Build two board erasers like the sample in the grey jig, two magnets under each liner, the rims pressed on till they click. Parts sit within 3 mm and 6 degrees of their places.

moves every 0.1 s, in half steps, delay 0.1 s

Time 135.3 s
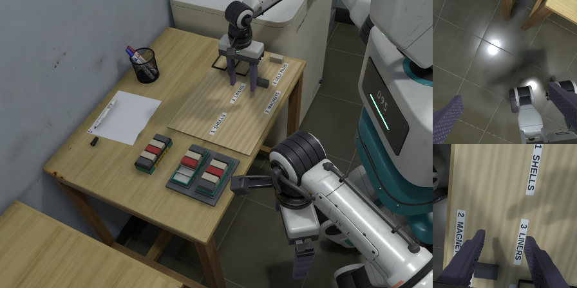C552 R503739498499600500412499547059e572664534 L516687334500600500488500599128e563632277

R555506584e587540508
R555506584e582544501
R555508584
R557512585
R555514584
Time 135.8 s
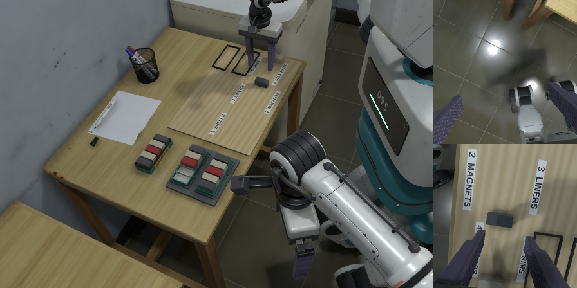C552 R517740519499600499412499547059e591673534 L516687334500600500488500599128e563632277

R552518579e556524487
R544522569
R532524551
R521524530502498499500
R510514513
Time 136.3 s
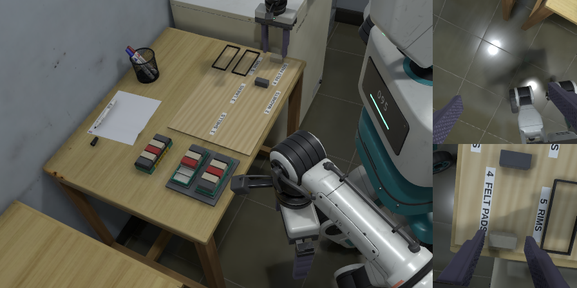C552 R530746540500600500412500547059e606678531 L516687334500600500488500599128e563632277

hold
hold
hold
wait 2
R499500498
hold
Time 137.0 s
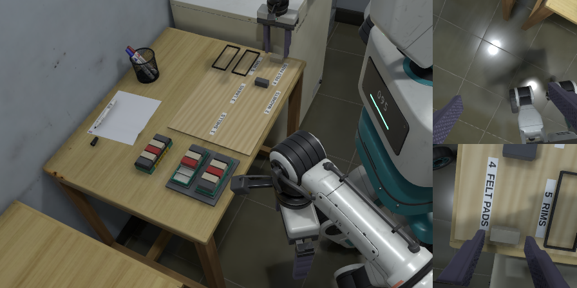C552 R531747540500600500411500546059e606678531 L516687334500600500488500599128e563632277

hold
hold
R500520500500502500500
R500536500
R500530500e502506499
R500516500
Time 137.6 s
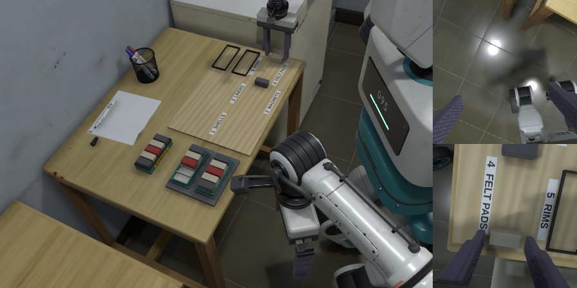C552 R531752540500600500412500547059e605679531 L516687334500600500488500599128e563632277

R500508500
hold
hold
R499500498500500500485
hold
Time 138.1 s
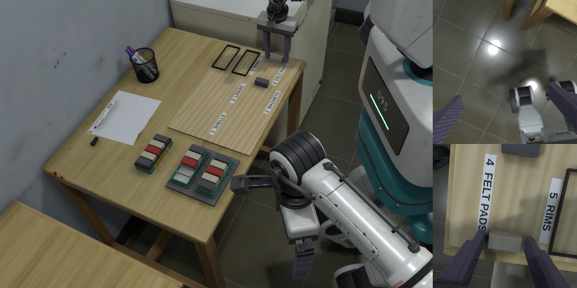C552 R531754540500600500412500547059e605679531 L516687334500600500488500599128e563632277

R500500500
hold
hold
hold
R499494498
R496462495
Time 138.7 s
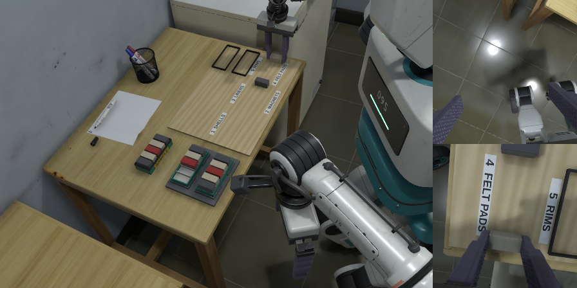C552 R531754540500600500412500547046e605679531 L516687334500600500488500599128e563632277

R493428488e498498501
R483414472e485498504
R474414460e469488509
R464422447e456486512
R459432438
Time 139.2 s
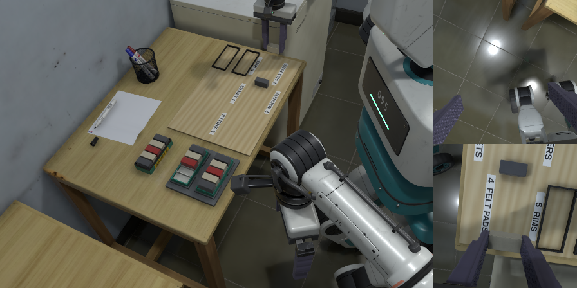C552 R526734533500600500412499547046e599677533 L516687334500600500488500599128e563632277

R453440430
R451450424
R450458423
R447464419
R446470418
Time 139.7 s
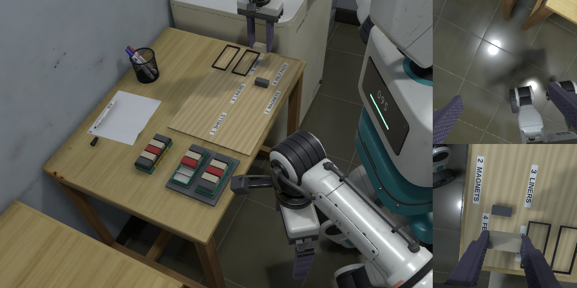C552 R514720515500600501412500547046e584669535 L516687334500600500488500599128e563632277

R445476416
R445480416
R443484418
R443490415
R442492413e422458462
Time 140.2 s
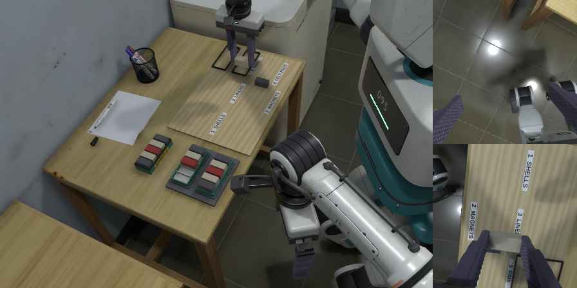C552 R497713489500600501412500547046e556656529 L516687334500600500488500599128e563632277

R443496415
R443500415
R443506415
R443508415
R443512415
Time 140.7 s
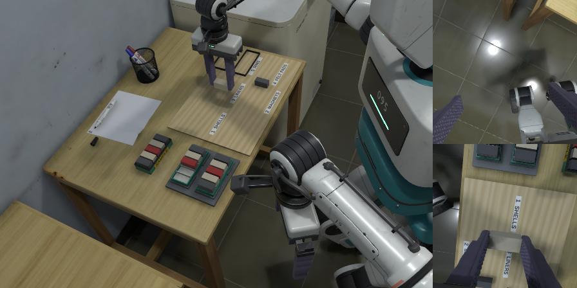C552 R481713465501600501412500547046e534648513 L516687334500600500488500599128e563632277

R445518416
R445524416e442496426
R446528418e448500424
R447536422e454508422
R448544424e458522421
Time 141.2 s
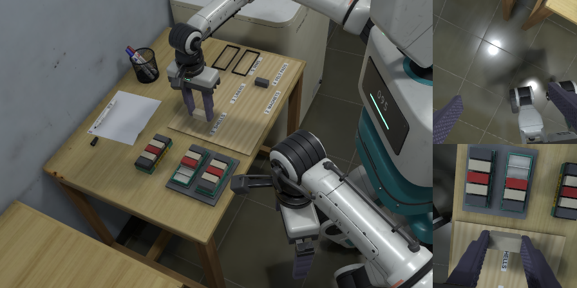C552 R467718444501600500412500547046e520647496 L516687334500600500488500599128e563632277

R450554430e462534423
R456564438e469536425
R465572452
R473574465
R484562482
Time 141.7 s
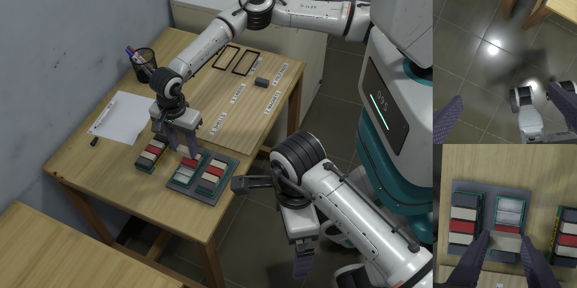C552 R454737424501600500412501547046e509658471 L516687334500600500488500599128e563632277

R493546495
R497524500
hold
hold
hold
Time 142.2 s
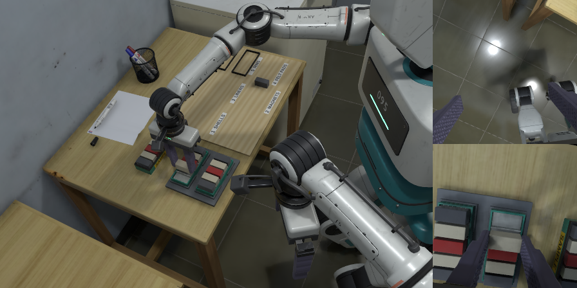C552 R452745422500600500412500547046e509662469 L516687334500600500488500599128e563632277

hold
R500506500
R500510500
R502514499500502500500
R502514499
R500514500
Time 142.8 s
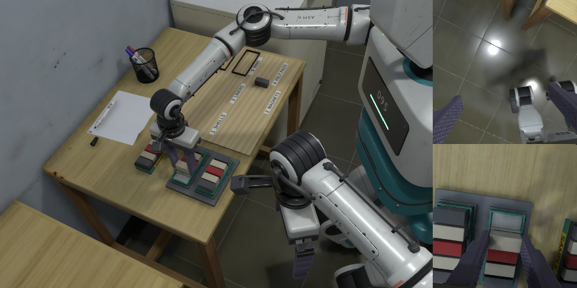C552 R452747422500600500412500548046e509663469 L516687334500600500488500599128e563632277

R498514501
hold
R500502500
hold
hold
R500500500500500500508
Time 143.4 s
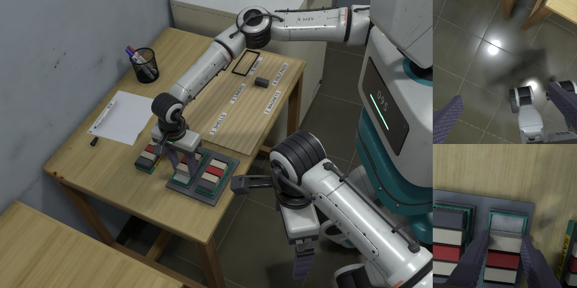C552 R453749422500600500412500548046e509664469 L516687334500600500488500599128e563632277

hold
hold
hold
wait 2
R500496500
R500480500
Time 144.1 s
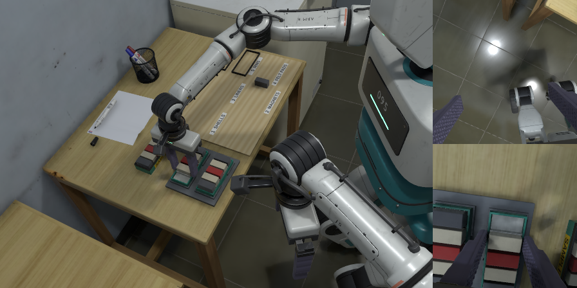C552 R453749422500600500412500548054e509664469 L516687334500600500488500599128e563632277

R504462505
R518460526
R536470553500500500505
R548480571
R556488578
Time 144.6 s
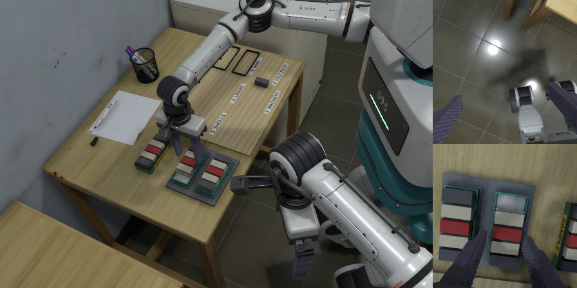C552 R460740433499600500412499548054e513658484 L516687334500600500488500599128e563632277

R557492580
R556494581
R557498582
R559498581e555494574
R557500580e559496568
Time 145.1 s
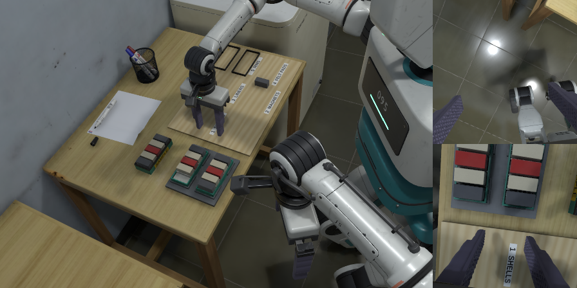C552 R476739455499600500412499548059e527655508 L516687334500600500488500599128e563632277

R556500581e569502568
R556502581e573506564
R557502580
R556504581
R556506581
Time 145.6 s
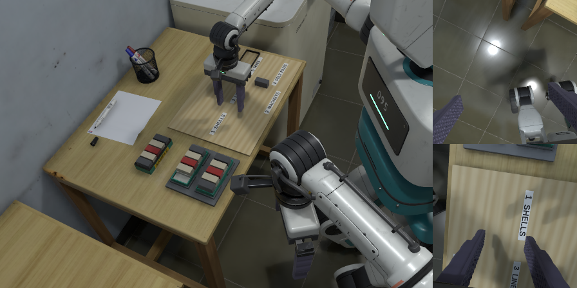C552 R492740477499600500412499548059e549658525 L516687334500600500488500599128e563632277

R556506581
R557508580
R556510581
R554512579
R552518573
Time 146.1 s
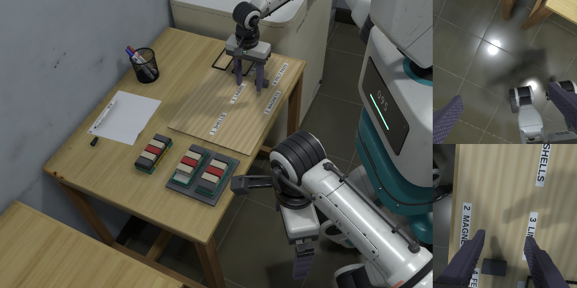C552 R506742498499600500412499548059e569664533 L516687334500600500488500599128e563632277

R546522565
R533524548
R519522528
R508514514
hold
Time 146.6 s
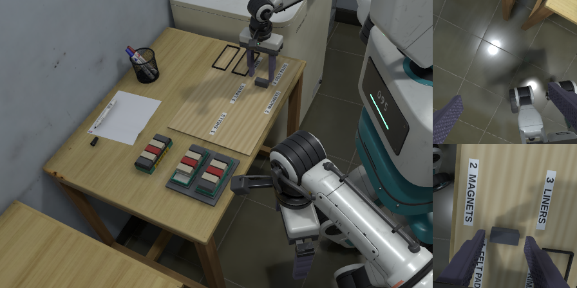C552 R515747511499600500412499548059e586668535 L516687334500600500488500599128e563632277

hold
hold
R500518500
R500536500499498498500e492504499
R499530498
R497516500
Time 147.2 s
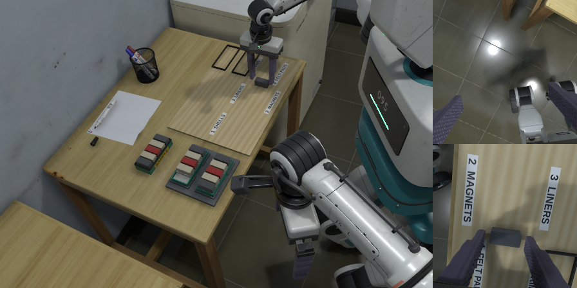C552 R516752511500600500412500547059e585668535 L516687334500600500488500599128e563632277

R500508500
hold
hold
R500500500500500500485
hold
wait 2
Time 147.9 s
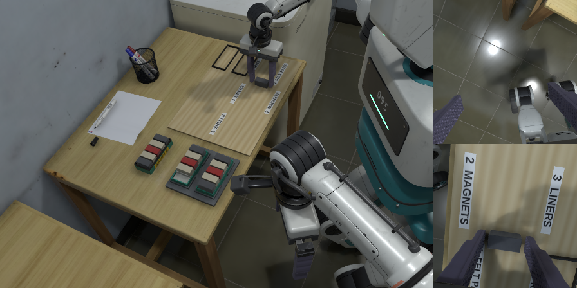C552 R515754511500600500412500547059e584668535 L516687334500600500488500599128e563632277

hold
hold
R498494497
R487472480
R472450458
R456448438
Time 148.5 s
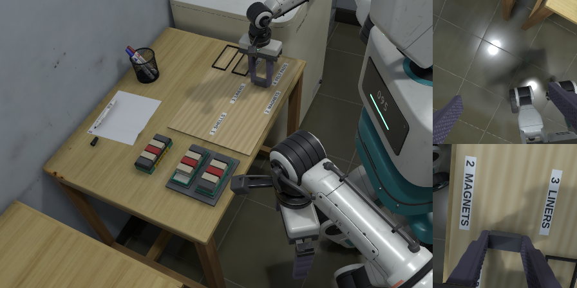C552 R513750508500600500412500547046e581667535 L516687334500600500488500599128e563632277

R447460422
R442472416500500500500
R441478414
R441484414e406466464
R439486413e408466458
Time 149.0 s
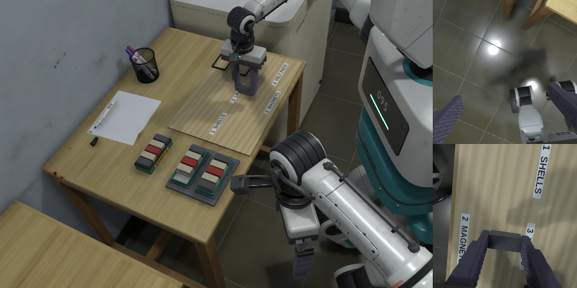C552 R500741489500600500412500547046e560662531 L516687334500600500488500599128e563632277

R439488413
R441492412
R441494414
R439494413
R439496413
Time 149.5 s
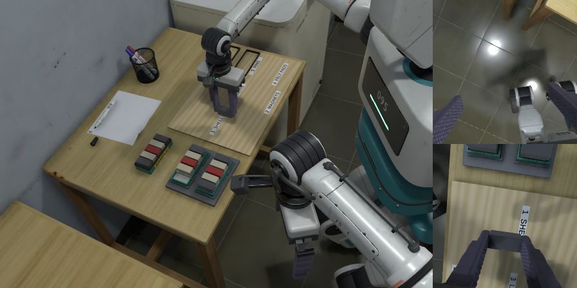C552 R481738462501600500412501547046e531654511 L516687334500600500488500599128e563632277

R439496413
R441500414
R439502413
R439504413
R441506414
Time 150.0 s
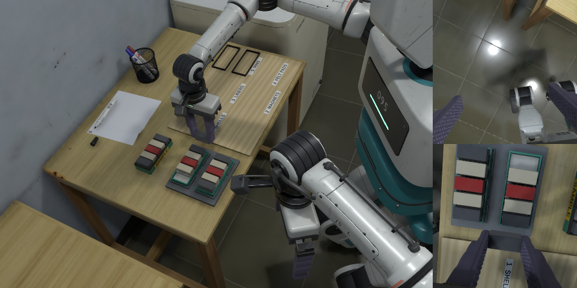C552 R464738437501600500412501547046e514656487 L516687334500600500488500599128e563632277

R443510420
R449512428
R461516447
R474518467
R487512487
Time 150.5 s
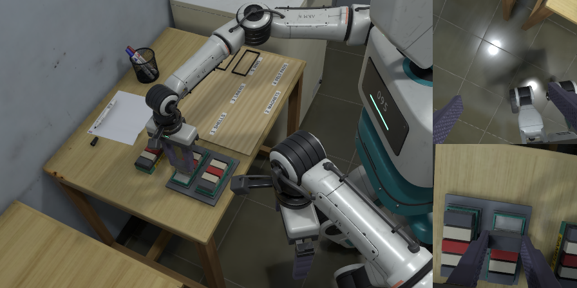C552 R451741418501600500412501547046e508662463 L516687334500600500488500599128e563632277

hold
R498500501
hold
R498502501
R498516501
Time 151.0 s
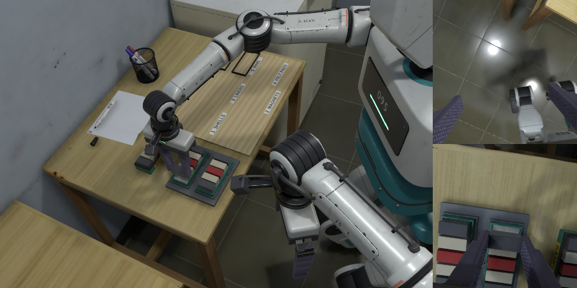C552 R450742417500600500412500547046e508662463 L516687334500600500488500599128e563632277

R498530501
R500528500
R500518500
R500514500
R500514500
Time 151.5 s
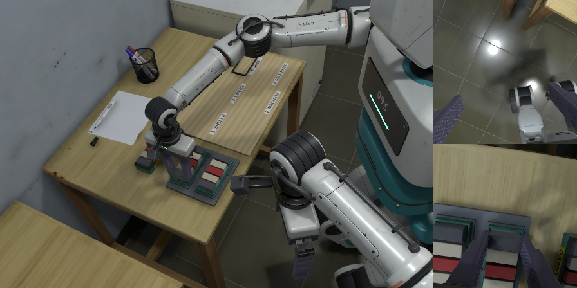C552 R450748417500600500412500547046e508666462 L516687334500600500488500599128e563632277

hold
hold
hold
hold
R500500500500502500508
hold
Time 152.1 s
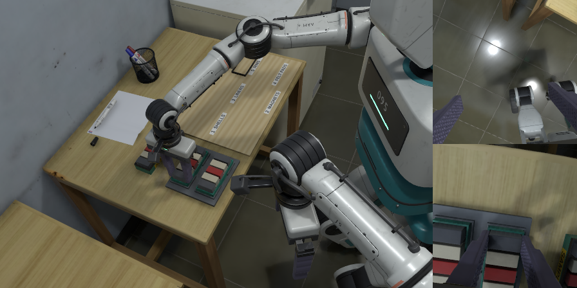C552 R450749417500600500412500547046e508666461 L516687334500600500488500599128e563632277

hold
hold
R500496500
R500480500
R502462506
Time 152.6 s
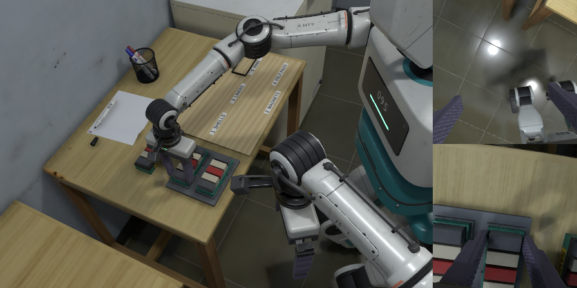C552 R450749417500600500412500548054e508666462 L516687334500600500488500599128e563632277

R513462533e503466543
R525470561500498500514
R534478583
R540486590500500500500
R540492593
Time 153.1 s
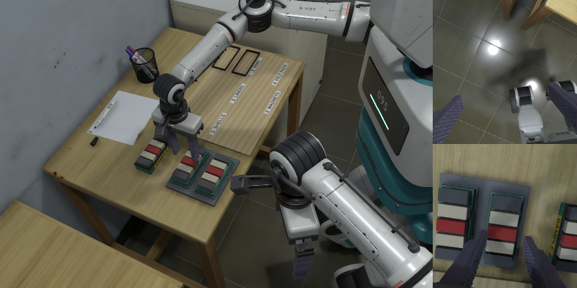C552 R456740431499600500412499547054e511658477 L516687334500600500488500599128e563632277

R540494593
R540496593
R540496593
R541498595
R541500595e555498566
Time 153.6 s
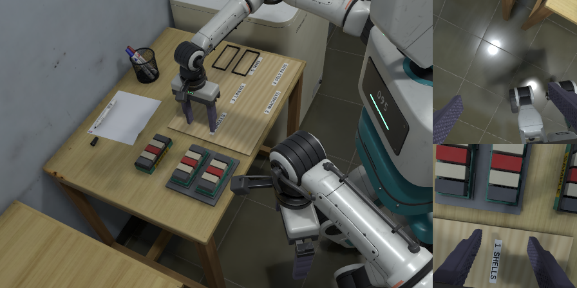C552 R468739460499600500412499547068e526656507 L516687334500600500488500599128e563632277

R540500593e558498561
R540502593e564502559
R540504596
R540504596
R540504593
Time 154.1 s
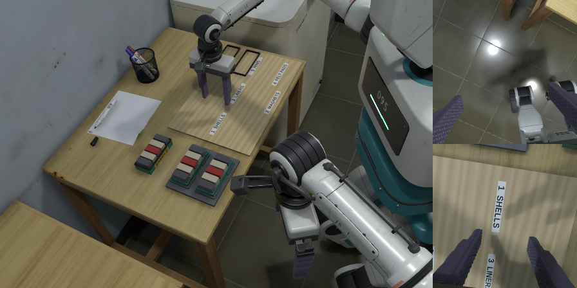C552 R480739487499600499412499547068e545657523 L516687334500600500488500599128e563632277

R540506593
R540508593
R540508593
R540510593
R540514593
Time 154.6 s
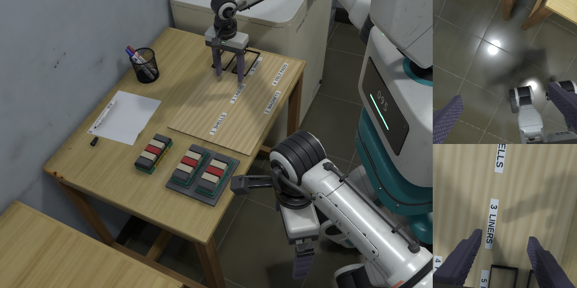C552 R491741513499600499412500547068e564662532 L516687334500600500488500599128e563632277

R540516593
R539518592
R535524584
R530530573
R521532552
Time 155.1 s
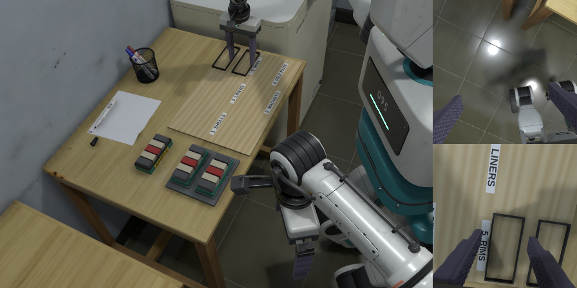C552 R502747537499600499412500547068e576665534 L516687334500600500488500599128e563632277

R513530530
R504518512
hold
hold
R500512500
